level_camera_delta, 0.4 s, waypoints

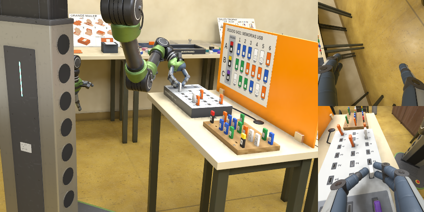R 120 421 1629, 14 62 -77, -97 -7 -24, 10, tips 0 -14 144, 12 13 147, -12 14 146. L -372 563 1813, 27 69 67, -26 72 -64, 126, tips 0 75 145, 12 -74 147, -12 -74 147. Base. Camera 1263, 2 31 95, 100 -5 0

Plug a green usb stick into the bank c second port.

R514450468500497497506t500497501i500503500m500502500 L500500500 B500500500
